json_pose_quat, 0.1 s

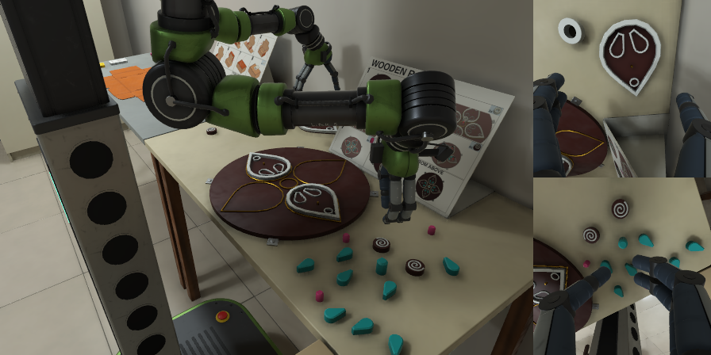R 310 -358 158, 0 0 -100, -51 -86 0, 25, tips 0 -22 145, 12 20 146, -12 21 147. L 638 237 138, -2 -1 -100, 98 -22 -1, 126, tips 0 74 145, 12 -73 147, -12 -73 146. Base. Camera -180 -726 598, 45 72 -53, 83 -56 -5
{"right": {"position": [0.310, -0.358, 0.158], "rotation": [0.000, -0.965, 0.264, -0.001], "gripper": 0.025, "thumb": [0.000, -0.022, 0.145], "index": [0.012, 0.020, 0.146], "middle": [-0.012, 0.021, 0.147]}, "left": {"position": [0.638, 0.237, 0.138], "rotation": [0.002, -0.780, -0.626, 0.009], "gripper": 0.126, "thumb": [0.000, 0.074, 0.145], "index": [0.012, -0.073, 0.147], "middle": [-0.012, -0.073, 0.146]}, "base": [0.000, 0.000, 0.000]}

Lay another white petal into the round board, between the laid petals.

{"right": {"index": [0.012, 0.019, 0.146]}, "left": {"position": [0.657, 0.257, 0.139], "rotation": [0.002, -0.745, -0.667, 0.003], "index": [0.012, -0.072, 0.147], "middle": [-0.012, -0.074, 0.146]}}
